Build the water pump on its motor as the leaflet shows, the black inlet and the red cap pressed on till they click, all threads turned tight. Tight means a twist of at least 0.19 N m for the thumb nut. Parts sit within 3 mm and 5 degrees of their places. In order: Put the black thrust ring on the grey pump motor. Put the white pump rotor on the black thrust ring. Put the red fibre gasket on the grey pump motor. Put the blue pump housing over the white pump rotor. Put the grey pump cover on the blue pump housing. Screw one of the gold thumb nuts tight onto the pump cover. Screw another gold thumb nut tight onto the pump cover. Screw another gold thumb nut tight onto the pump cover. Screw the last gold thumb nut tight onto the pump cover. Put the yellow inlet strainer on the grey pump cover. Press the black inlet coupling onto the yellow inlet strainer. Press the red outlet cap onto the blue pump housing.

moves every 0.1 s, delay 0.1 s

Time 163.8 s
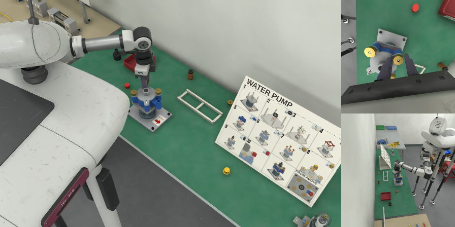C551 R475777514500600500498500600032e387721492

R500500500501440500500
R500500500501440500500e500500500
R500500500500440500500
R500500500500440500500
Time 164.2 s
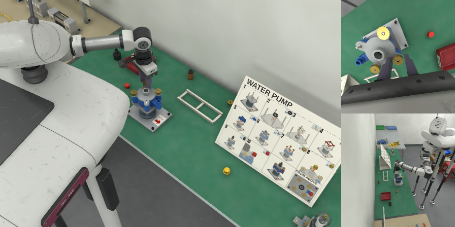C551 R476777514500600500425500566032e387721492

R500500500500440501500
R500500500501440501500
R500500500501439500500
R500500500501439500500
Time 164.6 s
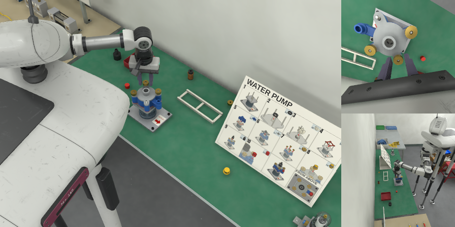C551 R476777514500600500401500490032e387718492

R500500500500440500500
R500500500500440500500
R500500500501440500500e501499500
R500499500501440500500
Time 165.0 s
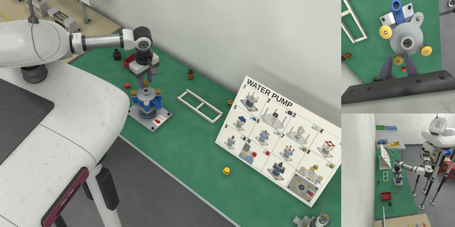C551 R475777514500600500440500420032e387717492

R500500500501444500486
R500500500500463500500
R500500500500484500500
hold
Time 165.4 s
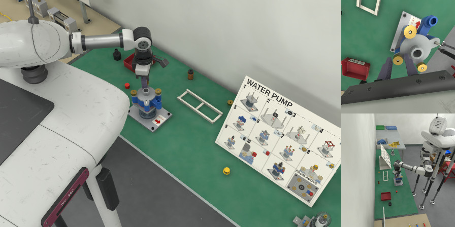C551 R475777514500600500489500401031e387716492

R500500500
hold
hold
R500500500500500500494
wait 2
R500500500500523500500
R500500500499546500500
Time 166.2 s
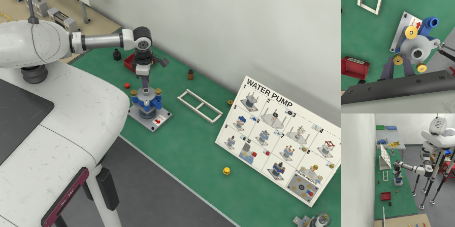C551 R476777514500600500489500401023e387716492

R500500500499559500500
R500500500499560500500e501506501
R500500500499560500500
R500500500499560500500
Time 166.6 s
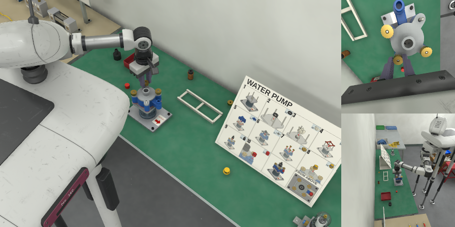C551 R475777514500600500421500438023e387717492

R500500500499560500500
R500500500499561500500e499506500
R500500500499561500500
R500500500499560500500
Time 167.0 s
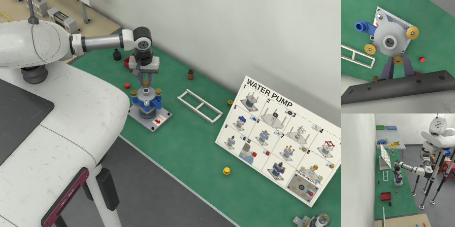C551 R475777514500600500404500526023e387720492

R500500500499560500500
R500500500499560500500
R500500500499561500500
R500500500499560500500e499505500
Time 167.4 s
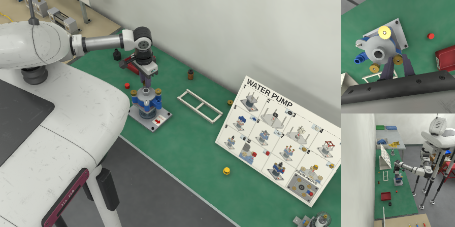C551 R475777514500600500454500589023e387720492

R500500500499560499500
R500500500499560500500
R500500500499561500500
R500499499499561500500
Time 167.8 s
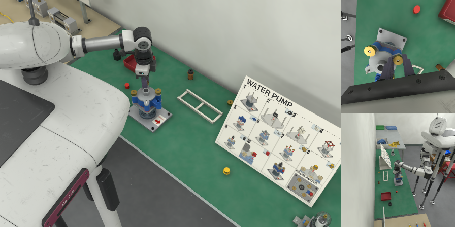C551 R475777514500600501534499594023e387721492

R500499499499560500500
R500499499498560500500e501506501
R500499499498560500500
R500499499499561500500
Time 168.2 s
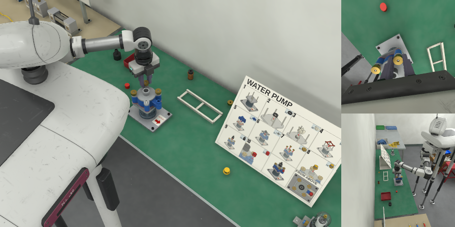C551 R475777514500600500588500548023e387722492

R500499499499561500500
R500499499499560500500
R500499499499560500500e501502501
R500499499499560500500
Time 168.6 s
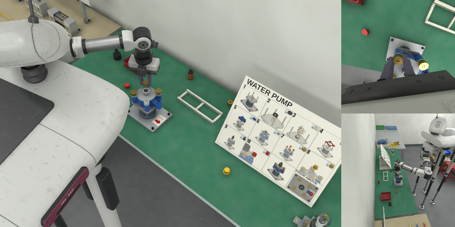C551 R475777514500600500591500458023e387723492

R500499499499561500500
R500499499499557500510
R500499499499538500509
hold
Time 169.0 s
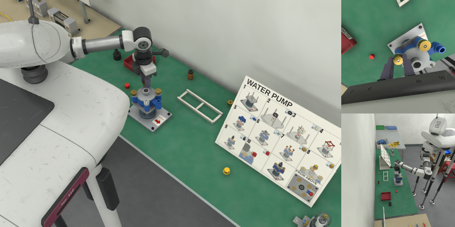C551 R475777514500600500540500408023e387724492

hold
hold
R500500501500500500500
hold
hold
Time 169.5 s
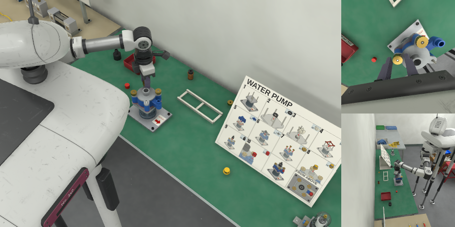C551 R475777514500600500538500407032e387724492

hold
R500500500500478500500e500502500
R500500500500456500500
R500500500501444500500
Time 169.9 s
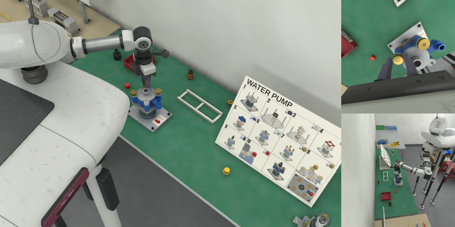C551 R476777514500600500562500421032e387724492

R500500500501444501500
R500500500501444500500e501500501
R500500500500444500500
R500500500500443500500
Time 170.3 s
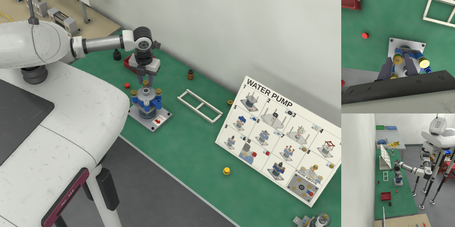C551 R476777514500600500599500486032e387723492

R500501500500443500500
R500500500501443500500
R500500500501444500500e500501500
R500500500501444500500
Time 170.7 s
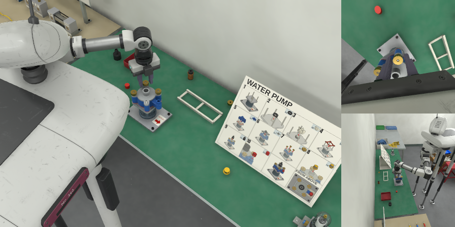C551 R475777514500600500585500552032e387722492

R500500500500444500500
R500500500500443500500
R500500500500443500500
R500500500501443500500
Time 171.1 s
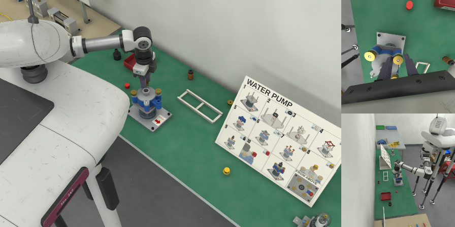C551 R476777514500600500515500599032e387722492

R500500500501443500500
R500499500501444500500
R500500500500444500500
R500500500500444500500e500499500
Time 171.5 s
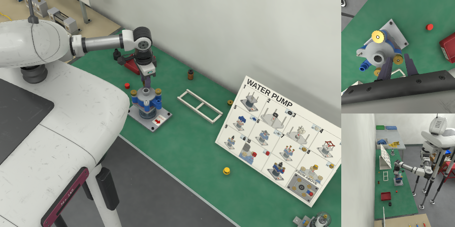C551 R476777514500600500441500581032e387720492

R500500500500443500500
R500500500501443501500
R500500500501443501500
R500500500501444500500
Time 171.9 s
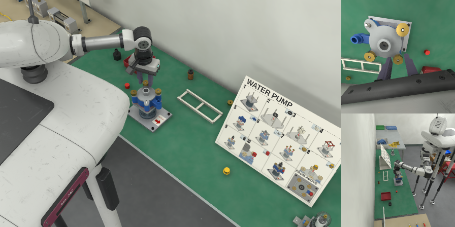C551 R476777514500600500401500516032e388719492

R500500500500444500500e500499500
R500500500500443500500
R500500500500443500500
R500500500501443500500
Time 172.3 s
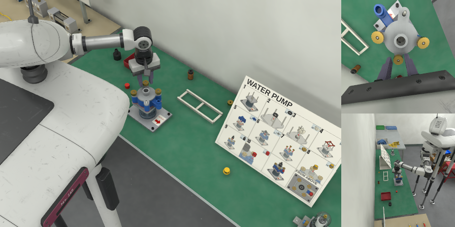C551 R476777514500600500418500442032e387718492

R500500500501447500500
R500500500500465500500
hold
hold
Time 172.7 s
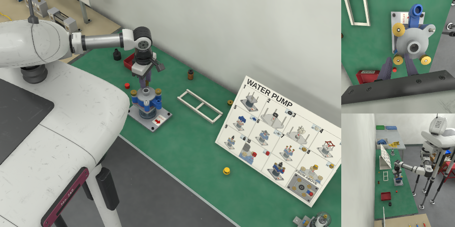C551 R476777514500600500456500410032e387716492

R500500500500500500483
hold
hold
hold
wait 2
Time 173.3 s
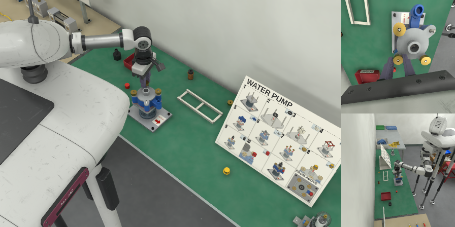C551 R475777514500600500456500410023e387716492

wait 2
R500500500500523500500e502505501
R500500500500545500500
R500500500500558500500
R500500500500558500500
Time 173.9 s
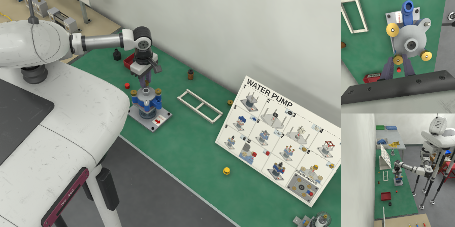C551 R475777514500600500433500426023e387718492

R500500500499558500500
R500500500499558500500e501507501
R500500500499559500500
R500499500499559500500
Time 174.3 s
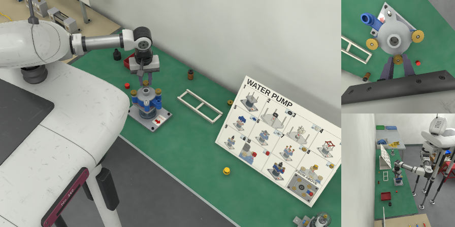C551 R475777514500600500400500506023e387720492

R500499500499559500500
R500499500499559500500
R500499500499559500500e499505500
R500499500499558500500
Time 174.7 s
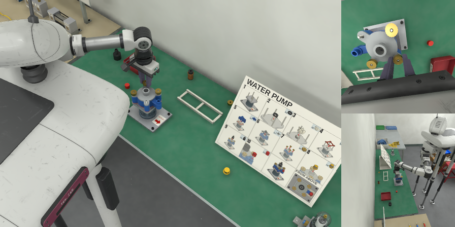C551 R475777514500600500436500577023e387720492

R500499500499558500500
R500499500499559499500
R500499500499559499500
R500499500499559500500e499506500
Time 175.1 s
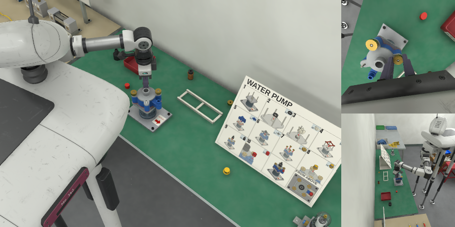C551 R475777514500600501511499599023e387721492

R500499500499559500500
R500499499499559500500
R500499499499558500500
R500499500499558501500
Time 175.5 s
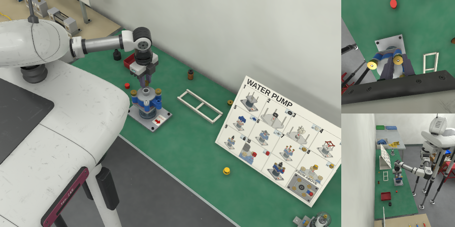C551 R475777514501600501579499561023e387723492

R500499500499559501500
R500499500499559501500e502503502
R500499499499559500500
R500499499499555500500
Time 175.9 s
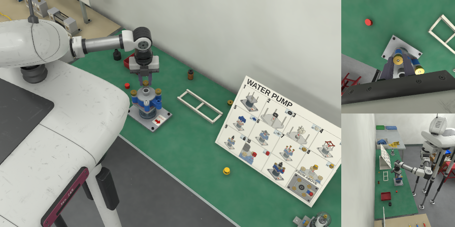C551 R475777514500600500599500486023e387724492

R500499500500538500500
hold
hold
hold
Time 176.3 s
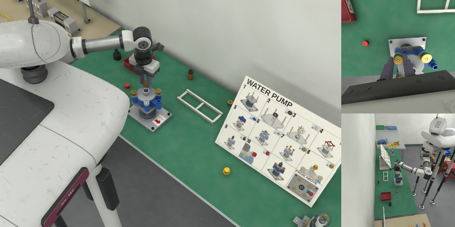C551 R475777514500600500585500447023e387724492

hold
hold
R501499499
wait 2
R500499499499515500500
R500499499499530500500
R501499500500538500500
R501499500500536500500
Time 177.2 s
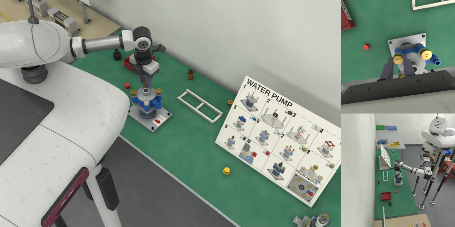C551 R475777514500600500569500428023e387724492

R501499499500525500500e500505500
hold
hold
hold
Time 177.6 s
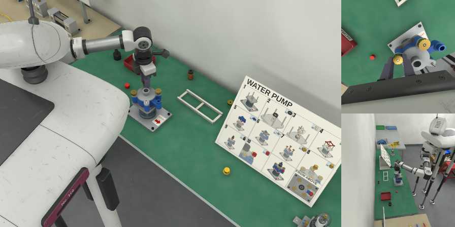C551 R475777514500600500547500412023e387725492

R501499499500501500510
R501499499500501500509
hold
hold
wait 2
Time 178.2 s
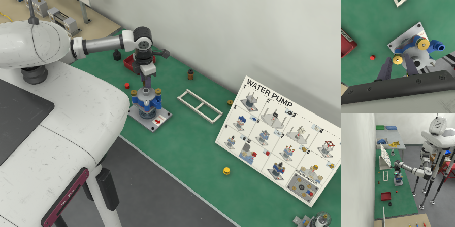C551 R476776514500600500546500411032e388725492

hold
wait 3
R500501500
hold
hold
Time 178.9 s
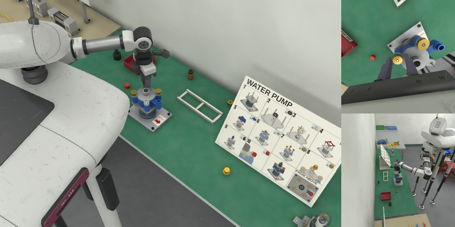C551 R476777514500600500546500411032e388725492

hold
R500488501500499500510
R501475501500495500500
R509462500500487500500
R519457498500478500500
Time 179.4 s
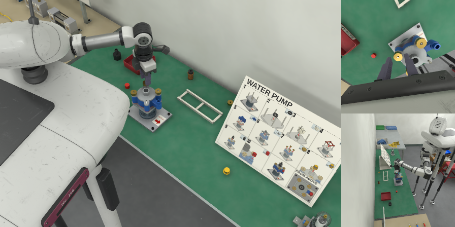C551 R477768514500600500553500415033e389720493

R532459500500471500500
R541467502500467500500
R546480506500465500500
R546492509500465500500
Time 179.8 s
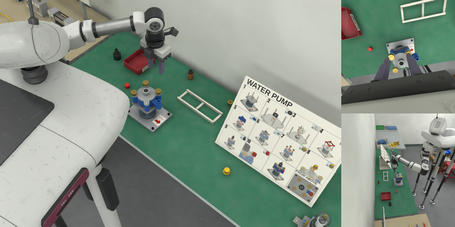C551 R492755515500600500583500445042e403710499

R544504513501465500500
R540513515501465500500
R536520516501465500500
R533524516501466500500
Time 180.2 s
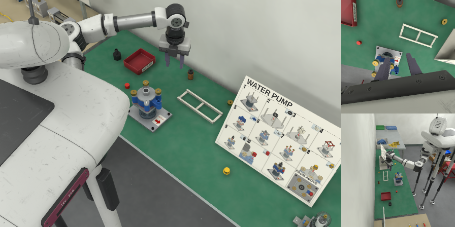C551 R508758520500600500600500490042e419709503

R532527515501466500500
R531529513501465500500
R531530510501465500500
R532530507501465499500
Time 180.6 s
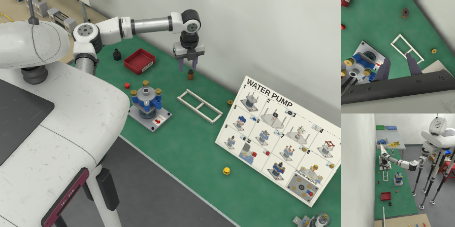C551 R521769525499600500593501537042e433713505

R533529504501466499500
R535529501501466500500
R538528497501466500500
R541528493501465500500
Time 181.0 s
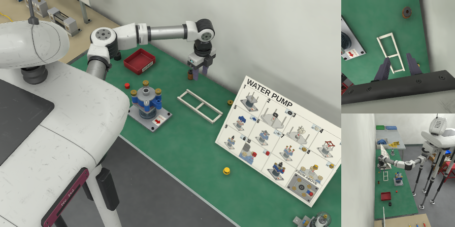C551 R533780526500600499570501571042e443717505

R545527488501465500500
R549527484501466500500
R550525481501472500500
R547523480501478499500
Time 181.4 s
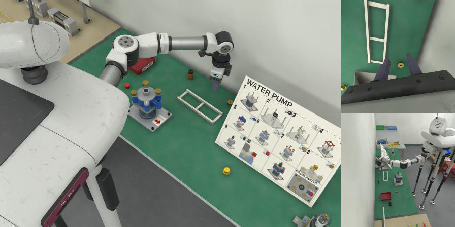C551 R551790521499600499530501595042e461723502

R536519483501488499500
R522515489
R510508495
hold
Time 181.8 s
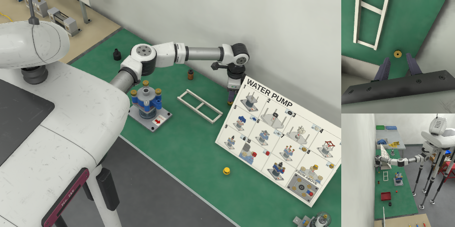C551 R564798515500600500515500599042e476728496

hold
R500500500
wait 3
R500510499
R500520498
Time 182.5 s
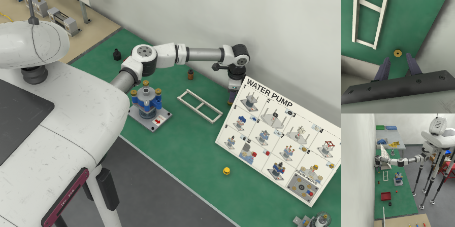C551 R564799515500600500515500599042e476728496

R500527498
R500524500
R500517500
R500508500
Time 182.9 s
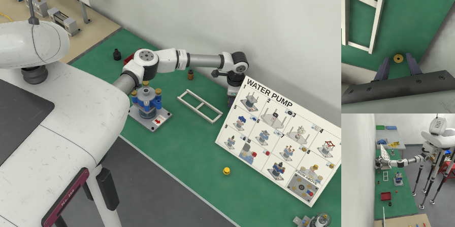C551 R564808515500600500515500599042e477733495

hold
hold
R500500500500500500475
hold
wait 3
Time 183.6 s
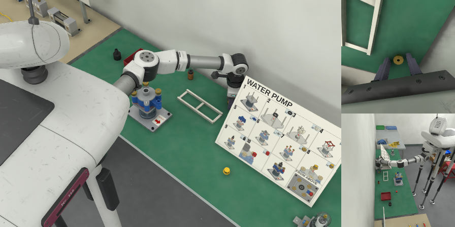C551 R564809515500600500516500599042e477733495

hold
hold
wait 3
R499488500
R497474500500498500500
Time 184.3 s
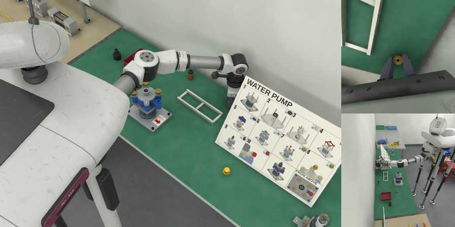C551 R564809515500600500516500599023e477733495

R487457498501488500500
R475450494500478500500
R465449490500470500500
R460455486500466500500
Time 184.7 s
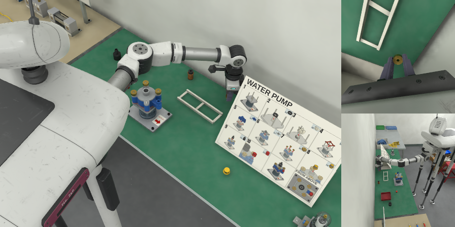C551 R558792513501600500496500600023e466722501

R458462484500464501500
R457468482500463500500
R458473481500463500500
R458477481500464500500e458484504
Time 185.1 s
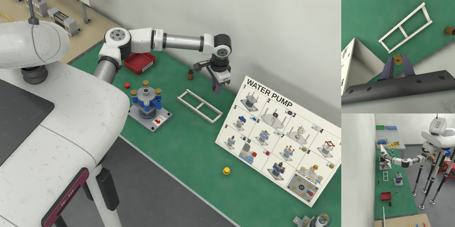C551 R543779507500600501455500589023e453714504

R458481481499464501500
R457484481499464500500
R455487481500464500500
R454489483500464500500
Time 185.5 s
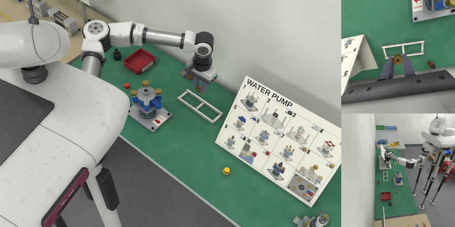C551 R524770499501600500415500552023e431706504

R452492484500463501500
R450494486499463500500
R446496487499464500500
R443498490500465500500
